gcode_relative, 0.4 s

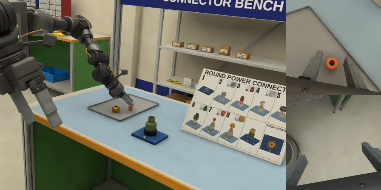R 385 -426 305, 42 2 -91, 66 -69 30, 110. L 537 418 47, 71 9 -69, 12 -99 0, 43. Base. Camera 575 -962 551, 1 95 -32, 100 1 8

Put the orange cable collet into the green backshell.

T2 G91 G1 X-0.2 Y-0.5 Z-8.5 A0.0 B0.0 C0.0 S15.3
